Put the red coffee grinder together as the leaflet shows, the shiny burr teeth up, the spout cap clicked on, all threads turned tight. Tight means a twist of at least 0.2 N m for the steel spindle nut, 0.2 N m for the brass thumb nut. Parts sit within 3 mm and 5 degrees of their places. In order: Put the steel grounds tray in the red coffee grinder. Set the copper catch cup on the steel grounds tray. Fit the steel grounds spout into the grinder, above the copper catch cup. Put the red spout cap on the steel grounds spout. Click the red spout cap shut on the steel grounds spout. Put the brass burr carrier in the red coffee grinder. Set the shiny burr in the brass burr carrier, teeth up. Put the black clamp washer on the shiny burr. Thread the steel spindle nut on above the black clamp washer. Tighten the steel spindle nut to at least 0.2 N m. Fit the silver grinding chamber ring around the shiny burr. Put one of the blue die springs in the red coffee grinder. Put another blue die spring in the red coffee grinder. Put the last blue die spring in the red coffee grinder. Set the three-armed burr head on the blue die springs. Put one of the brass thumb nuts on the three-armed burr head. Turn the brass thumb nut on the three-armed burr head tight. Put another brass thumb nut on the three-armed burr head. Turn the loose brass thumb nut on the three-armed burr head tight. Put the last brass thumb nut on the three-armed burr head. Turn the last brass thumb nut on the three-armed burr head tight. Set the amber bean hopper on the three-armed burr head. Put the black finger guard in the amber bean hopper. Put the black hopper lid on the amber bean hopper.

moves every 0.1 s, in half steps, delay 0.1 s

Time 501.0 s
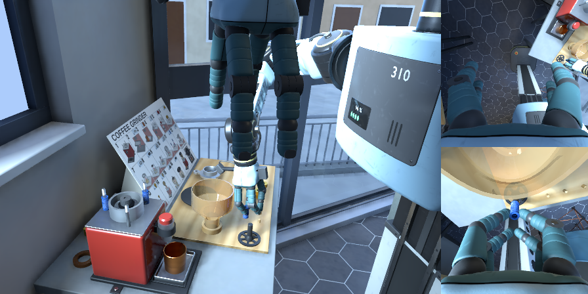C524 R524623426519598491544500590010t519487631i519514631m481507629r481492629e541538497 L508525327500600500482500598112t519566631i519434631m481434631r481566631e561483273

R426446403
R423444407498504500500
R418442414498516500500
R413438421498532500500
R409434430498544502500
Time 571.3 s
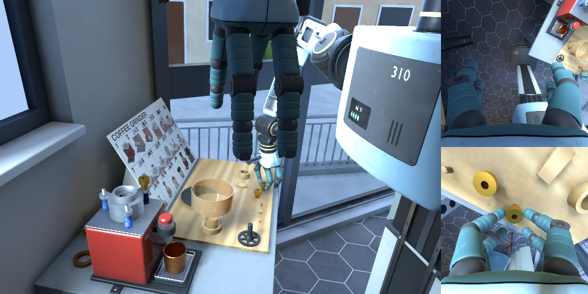C524 R548644496509599504460500592027t519478631i519522631m481521631r481478631e566518504 L508525327500600500482500598112t519566631i519434631m481434631r481566631e561484273

Rt500499500i500501500m500496500r500504500
Rt500503499i500495499m500496499r500504499
Rt500507498i500490497m500492497r500507497
Rt500510497i500486495m500490496r500510496
R502496500
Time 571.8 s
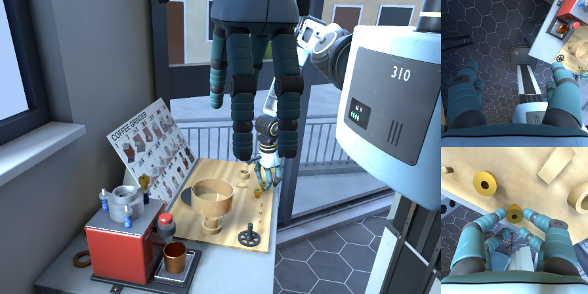C524 R548644496509599504460500592023t519481631i519520631m481515630r481484630e566518504 L508525327500600500482500598112t519566631i519434631m481434631r481566631e561484273

R502488500t500510497i500486495m500494498r500506498
R502478500e520486498
R502472498t500509497
R502472498
R502480498
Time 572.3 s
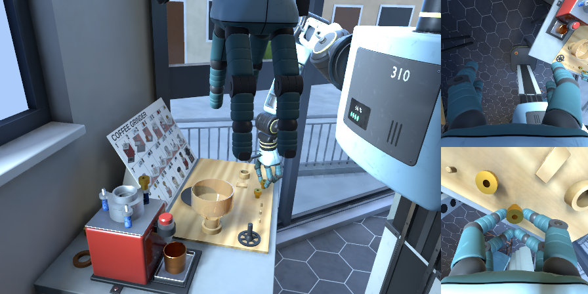C524 R548642496509599504460500592021t519482631i519519631m481507627r481493627e569516504 L508525327500600500482500598112t519566631i519434631m481434631r481566631e561484273

hold
hold
hold
hold
hold
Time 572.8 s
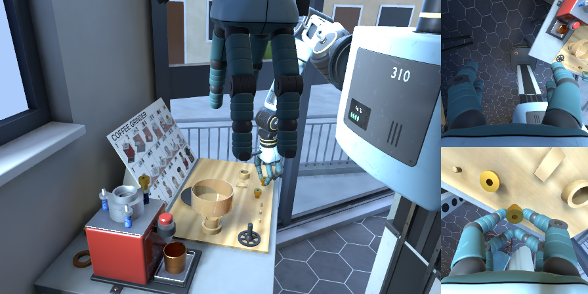C524 R547639496509599504460500592021t519482631i519519631m481506627r481493627e570514504 L508525327500600500482500598112t519566631i519434631m481434631r481566631e561484273

hold
R478480484500488500500
R451460467500478500500
R423444450500468500500
R409438440500462500500
R399438434500458500500
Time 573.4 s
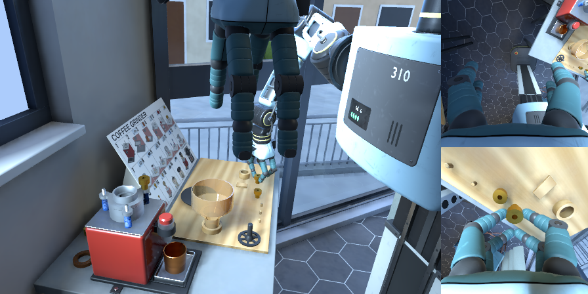C524 R539633491509599505449500586021t519482631i519519631m481506627r481493627e570513503 L508525327500600500482500598112t519566631i519434631m481434631r481566631e561484273

R395438431500456500500
R393438431500456500500
R393438431500456500500
R393440431500458502500
R392440429498458502500
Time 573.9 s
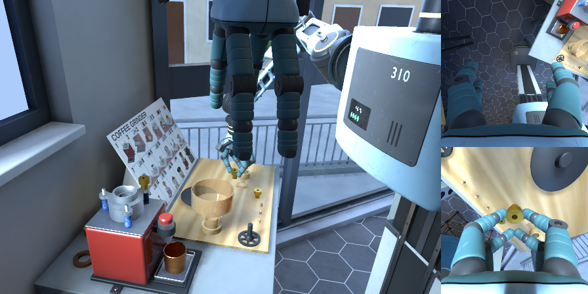C524 R516620477507599508424500565021t519482631i519519631m481506627r481493627e564517504 L508525327500600500482500598112t519566631i519434631m481434631r481566631e561484273

R394442429498458500500
R394442429500456500500
R394442429500456502500
R394444427500458502500
R396446425500458502500e405546462
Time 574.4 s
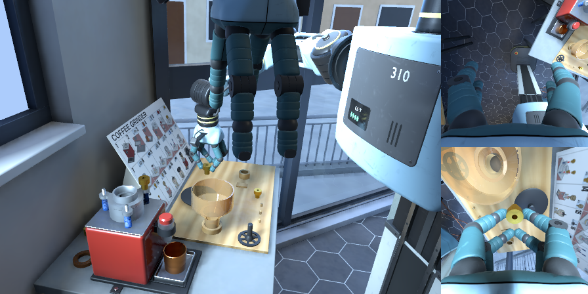C524 R494608462504599510408500538021t519482631i519519631m481506627r481493627e550528502 L508525327500600500482500598112t519566631i519434631m481434631r481566631e561484273

R395448423500458502500
R395450421500456502500
R396452418500456502500
R398454416500458502500
R397458414500458502500
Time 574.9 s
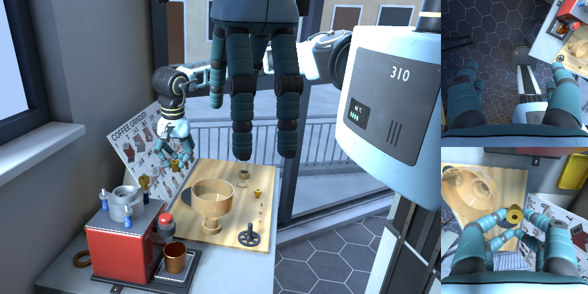C524 R471598445501599510400500508021t519482631i519519631m481506627r481493627e530537492 L508525327500600500482500598112t519566631i519434631m481434631r481566631e561483273

R399462412500458502500
R399464410500456502500
R401468409500458502500
R403472409500460502500
R407478412501472504500
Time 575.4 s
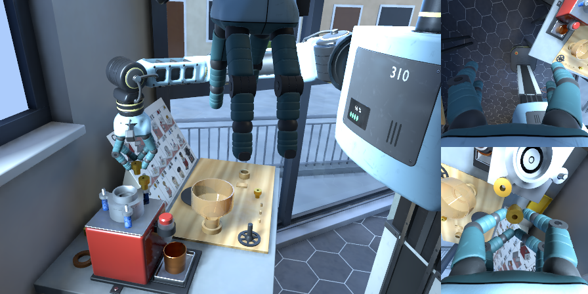C524 R449590426499599510403501477020t519482631i519519631m481506627r481493627e511539471 L508525327500600500482500598112t519566631i519434631m481434631r481566631e561483273

R415486419499484504500
R437504441
R465520466
R485522487501498504500
hold
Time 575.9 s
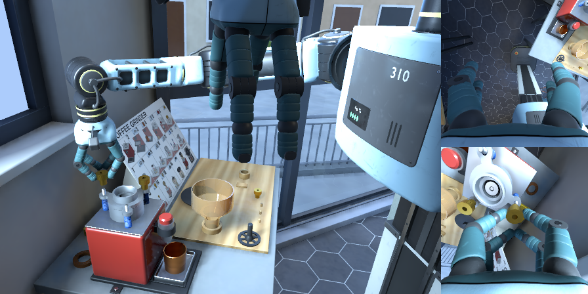C524 R435590412498600510405501468020t519482631i519519631m481506627r481493627e502536449 L508525326500600500482500598112t519566631i519434631m481434631r481566631e561483273

hold
hold
R502500502
hold
hold
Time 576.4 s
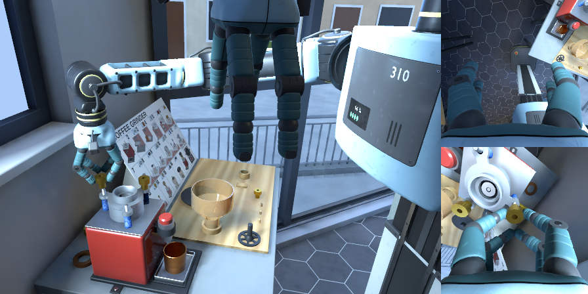C524 R434591412497599510406500467020t519482631i519519631m481506627r481493627e502537448 L508525327500600500482500598112t519566631i519434631m481434631r481566631e561483273

hold
R505498503
hold
hold
hold
hold
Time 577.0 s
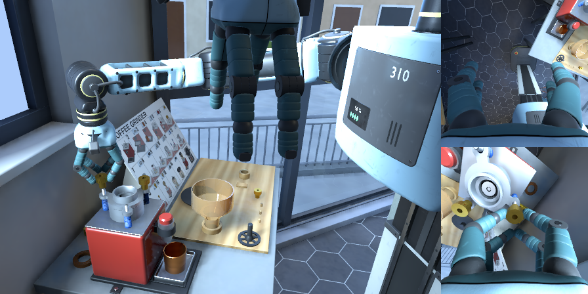C524 R435591413497599510406500467020t519482631i519519631m481506627r481493627e502537448 L508525327500600500482500598112t519566631i519434631m481434631r481566631e561483273

R505500503500502500500
R505504503
R505508503
R504512501
R504518501
R504520501
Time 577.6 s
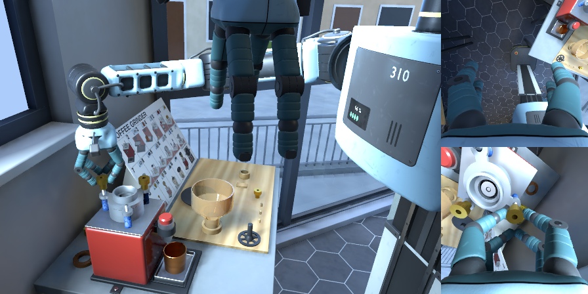C524 R435593413497599510405500468020t519482631i519519631m481506627r481493627e502537449 L508525327500600500482500598112t519566631i519434631m481434631r481566631e561483273

R504516501
hold
hold
hold
hold
R509500502500546500500t500510497i500481493m500495498r500505498
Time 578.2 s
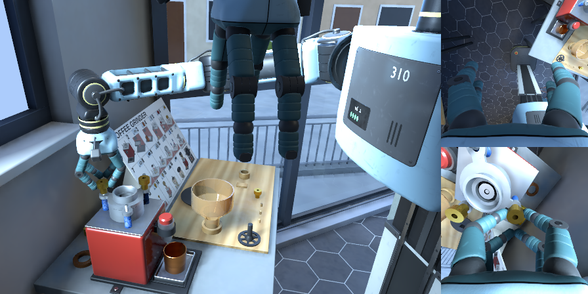C524 R435595413497599510405500468020t519483631i519520631m481506627r481493627e502538449 L508525327500600500482500598112t519566631i519434631m481434631r481566631e561483273

R515498503500592500500t500516494i500472487m500486493r500514493
R521498502500628500500t500519491i500467483m500482489r500518489
R522498498500640500500t500520492i500468484r500518490
R521498494500644500500t500519492i500469485m500484491r500516491
R520498490500644500500i500471485m500485491
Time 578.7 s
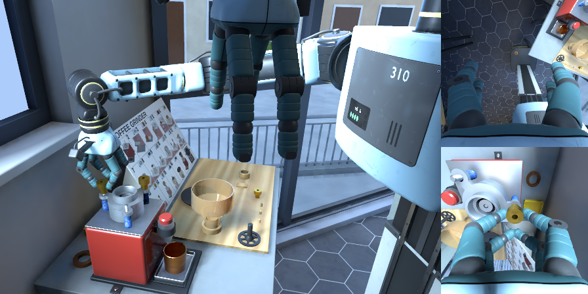C524 R437595413502600510402500518019t519484630i519518631m481505627r481494627e502539447 L508525327500600500482500598112t519566631i519434631m481434631r481566631e561484273

R518498486500644500500t500518492i500471486m500486492r500515492
R515498485500644500500i500472486r500514492
R511498484500644500500t500518493i500472487r500514493
R507498482500644500500m500487493
R502498481500644500500
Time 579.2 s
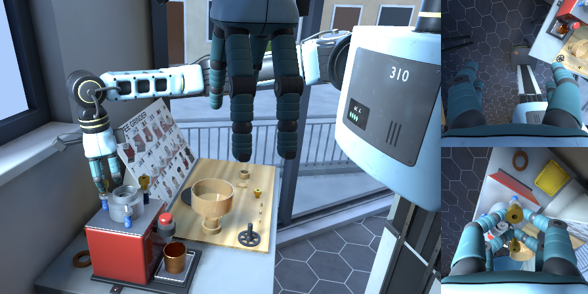C524 R440595410510599502477500597019t519483631i519518631m481505627r481494627e502541446 L508525327500600500482500598112t519566631i519434631m481434631r481566631e561483273

R498498482500644500500
R495498483500644500500t500517493i500474488m500488493r500512493
R491500485500644500500i500475489m500488494r500512494e503516495
R487498488500644500500t500516494i500476489m500489494r500511494e505518495
R486498493500644500500
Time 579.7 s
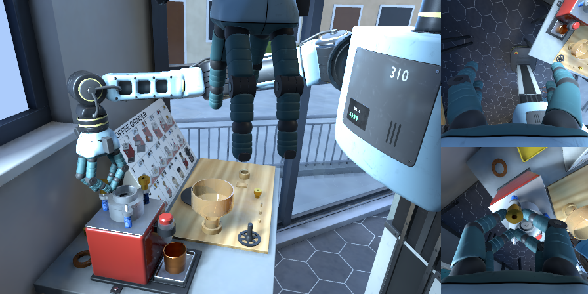C524 R439595406507599493573500568019t518483631i519518631m481505627r481494627e503543447 L508525327500600500482500598112t519566631i519434631m481434631r481566631e561483273

R485498497500642500500
R484498499500642500500
R484498503500644500500i500477490m500490495r500510495
R485498507500644502500t500515494
R486500513500644502500
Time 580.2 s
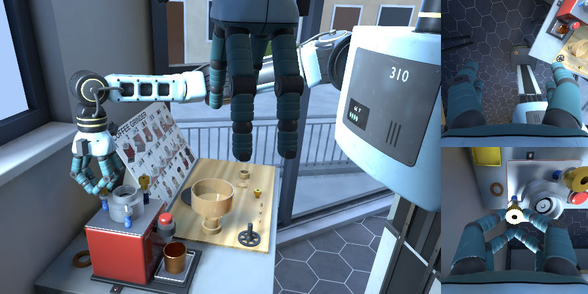C524 R435595405498599490596499471019t518483631i519518631m481505627r481494627e504546447 L508525327500600500482500598112t519566631i519434631m481434631r481566631e561484273

R489498514500644502500
R493498518500644500500
R496498519500644500500
R500500520500644500500
R504500522500644502500t501511496i499482493m500493496r500507496
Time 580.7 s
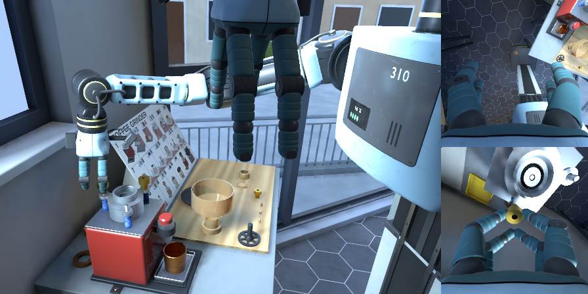C524 R432595408490600498522500402019t518483631i519518631m481505627r481494627e504547447 L508525327500600500482500598112t519566631i519434631m481434631r481566631e561484273

R508498521500644502500t500504499i500494498m500498499r500502499e500510482
R512498518500636502500t500499500i500501500m500501500r500499500
R511500512500596500500t500497500i500503500m500503500r500497500
R507500507500552500500t500495500i500505500m500505500r500495500
Rt500494500i500506500m500512502r500489502
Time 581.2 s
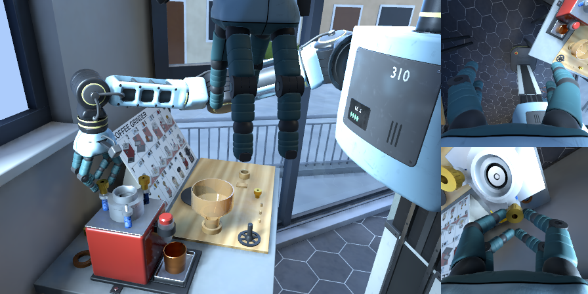C524 R433595412492599507436500423022t518482631i519520631m481507628r481493627e504549444 L508525327500600500482500598112t519566631i519434631m481434631r481566631e561484273

Rt500497500i500502500m500513503r500488503
Rm500511503r500490503
Rr500493502
R500496498500474500500m500504501
R496490493500430500500
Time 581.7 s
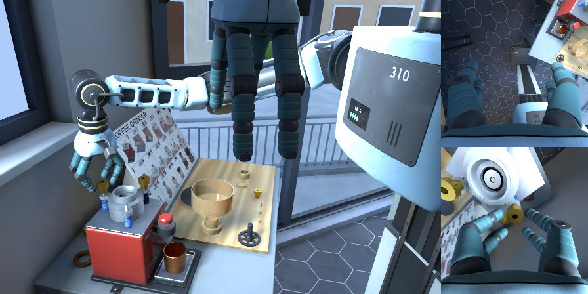C524 R433596412493599508425500433031t518476631i519524631m481521631r481479630e504549444 L508525327500600500482500598112t519566631i519434631m481434631r481566631e561484273

R495488487500388500500
R497488482500364500500r500499500
R498492480500356500500
R502494479500356500500
R506496480500356500500
